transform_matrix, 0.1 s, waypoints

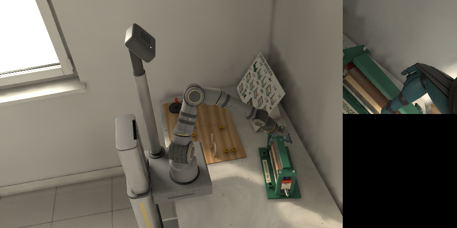R 536 23 967, 0 -1 -100, 99 -15 1, 60, tips 13 -10 103, 13 89 104, 5 37 63. Base. Camera 13 -1085 2283, 2 74 -67, 98 -13 -12
matrix: 0.146 0.989 0.003 0.536 0.989 -0.146 -0.012 0.023 -0.012 0.005 -1.000 0.967; gripper: 0.060; thumb: 0.013 -0.010 0.103; index: 0.013 0.089 0.104; middle: 0.005 0.037 0.063
base: 0.000 0.000 0.000

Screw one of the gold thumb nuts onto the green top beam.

matrix: 0.129 0.992 0.000 0.537 0.992 -0.129 -0.008 0.024 -0.008 0.001 -1.000 0.969; gripper: 0.059; thumb: 0.013 -0.008 0.104; index: 0.013 0.087 0.105
